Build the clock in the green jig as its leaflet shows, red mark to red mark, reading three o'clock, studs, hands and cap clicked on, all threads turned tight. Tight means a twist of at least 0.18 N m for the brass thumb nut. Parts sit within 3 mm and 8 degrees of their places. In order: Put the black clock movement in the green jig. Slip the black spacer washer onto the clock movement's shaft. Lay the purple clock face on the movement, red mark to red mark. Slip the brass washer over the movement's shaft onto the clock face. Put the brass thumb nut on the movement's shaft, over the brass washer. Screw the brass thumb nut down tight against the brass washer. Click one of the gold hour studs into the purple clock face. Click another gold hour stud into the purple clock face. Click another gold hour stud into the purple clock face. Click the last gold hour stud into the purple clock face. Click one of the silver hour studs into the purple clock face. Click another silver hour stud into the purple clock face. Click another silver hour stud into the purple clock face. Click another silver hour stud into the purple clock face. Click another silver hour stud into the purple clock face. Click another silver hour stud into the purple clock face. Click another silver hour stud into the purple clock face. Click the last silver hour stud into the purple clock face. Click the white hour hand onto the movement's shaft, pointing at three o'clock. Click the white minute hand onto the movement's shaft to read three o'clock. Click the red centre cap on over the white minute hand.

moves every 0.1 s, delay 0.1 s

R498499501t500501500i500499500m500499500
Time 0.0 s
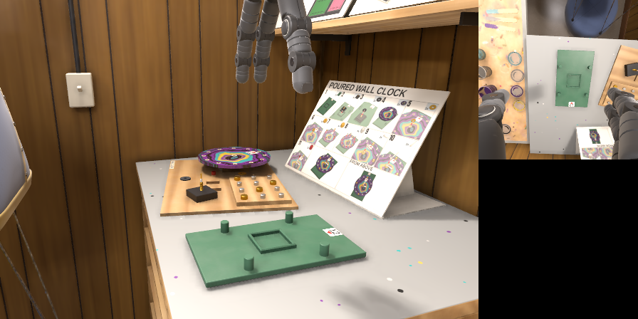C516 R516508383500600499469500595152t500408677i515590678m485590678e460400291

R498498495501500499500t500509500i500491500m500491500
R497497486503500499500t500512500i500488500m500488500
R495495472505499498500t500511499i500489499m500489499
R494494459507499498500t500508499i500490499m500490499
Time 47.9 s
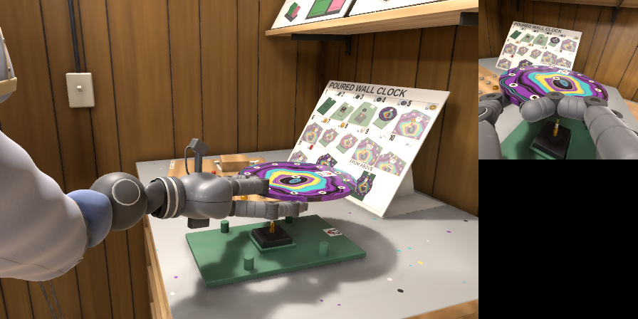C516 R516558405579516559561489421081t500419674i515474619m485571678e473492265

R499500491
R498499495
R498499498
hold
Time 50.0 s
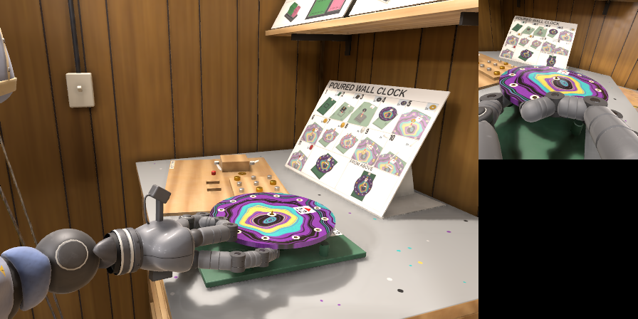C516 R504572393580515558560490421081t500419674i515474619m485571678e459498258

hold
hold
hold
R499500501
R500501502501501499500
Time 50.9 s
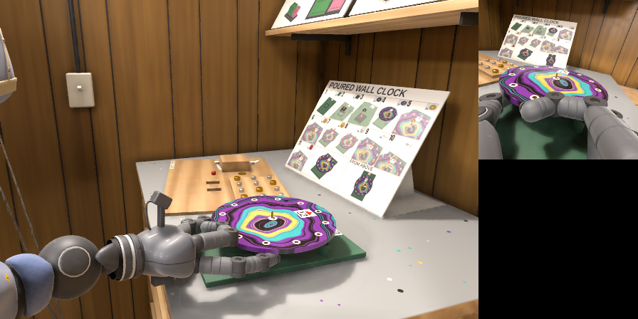C516 R504574394580514558559490420081t500419674i515474619m485571678e459500259

R499504501
R499505501t500503501m500503500
R499504501m500504499
R499504500m500505499
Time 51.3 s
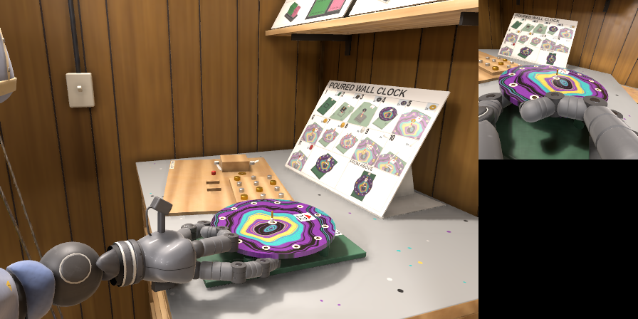C516 R504576394580514558559490420081t500419674i515474619m485572678e459502260

R499503500
R499502501t500501500
hold
hold
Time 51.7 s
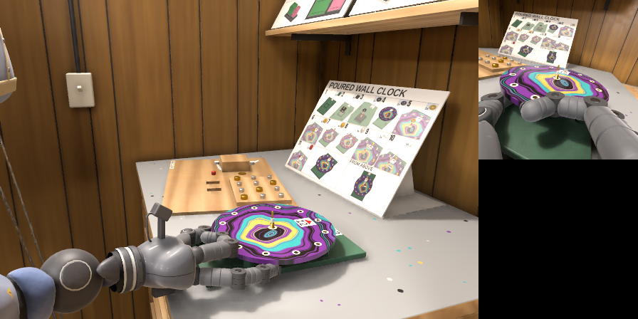C516 R504578394580514558560490420081t500421674i515474619m485574678e459503260

R498500499498500503500m500501500
R494499497496500505500
R486498491496500504500t500499500i500501500e497486490
R479497485497500503500t500497501i500502501m500502500
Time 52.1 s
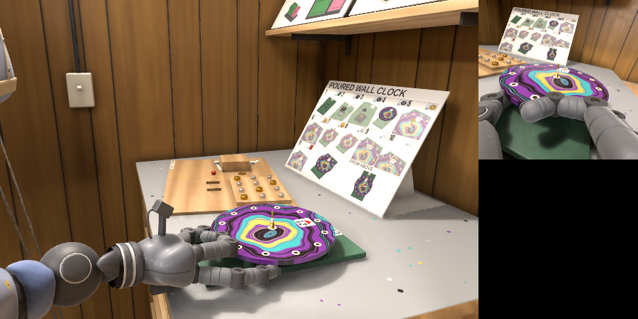C516 R503578393580519558560490420082t500421674i515474619m485576678e459500259

R478494485496500505500t500496501i500504502m500503500
R481490487495500507500t500495501i500504502m500504500
R484488490494499508500t500493501i500522521m500509500
R487489491494499508500t500493501i500536530m500505500
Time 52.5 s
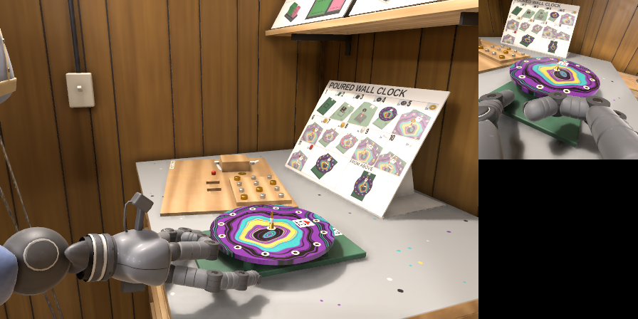C516 R495576386578529556560490421089t500416675i515478620m485579678e455493253

R492493495t500495501i500547539m500500501
R497497499499500501500i500539538m500495501
R499498501t500501500i500541526m500493500
Rt500504500i500537514m500493500
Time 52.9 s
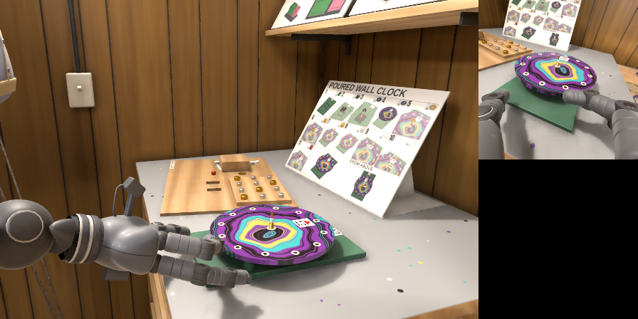C516 R492574384575537554561490422121t500409677i515522663m485582678e453486248

Rt500506500i500540505m500494500
Rt500505500
R499498501500499500500t500512500i500490500m500497500
R500493506499494501500t500519500i500489500m500489500
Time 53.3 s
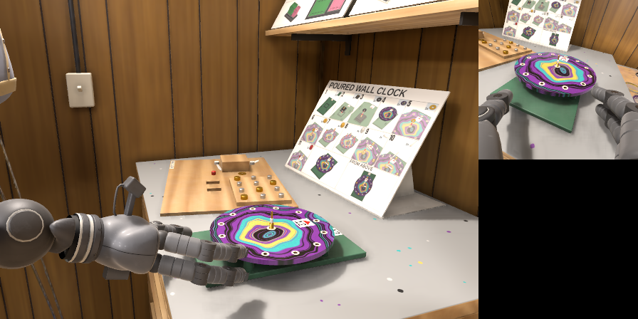C516 R492573384575537554561490422134t500415677i515568679m485574678e452486248

R501487511498488502500t500518500i500490500m500489500
R501486516496483504500t500512500i500492500m500489500
R502488520495478505500i500489497m500488500
R502490521495475505500t500505499i500489495m500488500
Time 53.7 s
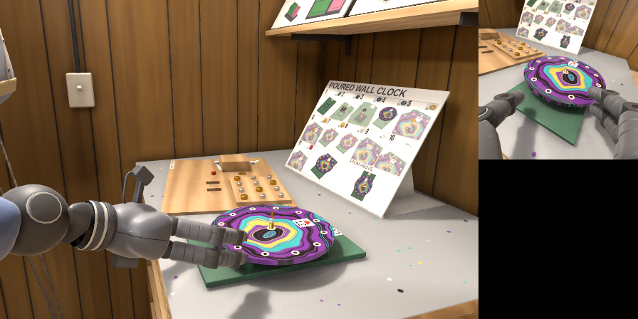C516 R492570389565541564573490432102t500434677i515555679m485563678e451475244

R503492522494473505500t500508499i500488487m500488500
R504492525493472505500t500510499i500487484m500488496e507475499
R504493527492470504500t500510500i500489488m500488491e519483507
R505493532491467503500t500510499i500490494m500488485
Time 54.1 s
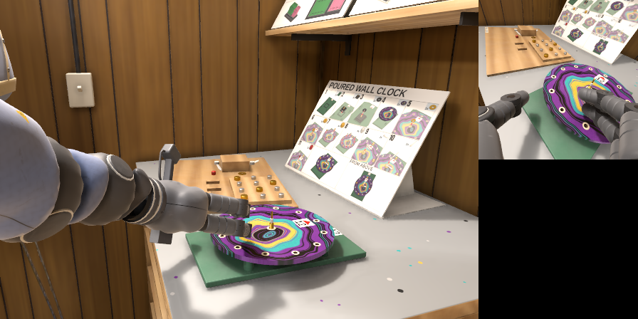C516 R493567399535549579593490465077t500443676i515537666m485549677e452462241

R507493533490466503500t500512491i500498498m500488486
R506494534489466502500t500512487i500495499m500489491
R506494534490466500500t500512485m500490496
R506494534490467499500t500511490m500497499
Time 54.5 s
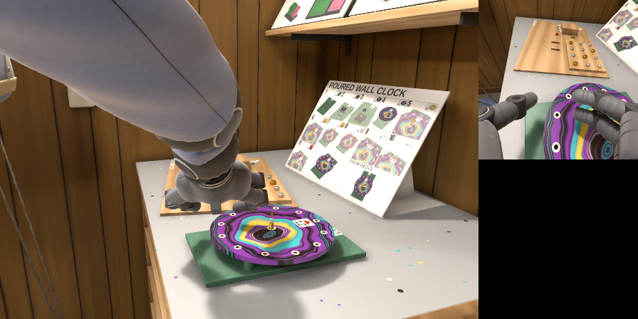C516 R494565413494561579599491514050t500458669i515529660m485532661e470461253

R505495533490469498500t500509495m500496500e559506558
R503496532491471497500t500507499m500498500e554505560
R502496531493472496500t500497503m500499499
R503495530493473496500t500496502i500498500m500497499
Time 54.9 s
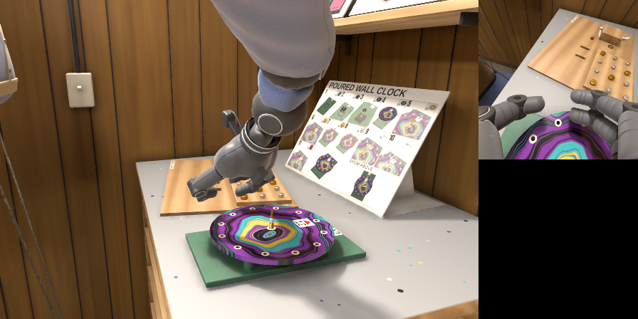C516 R496565426464570561581492558034t500470659i515526660m485527660e494463276

R503497530493473495500t500503499i500500501m500499500
R503497531494473494500
R502497531495473494500t500505498i500501500
R501498530495473493500m500501500e532478579
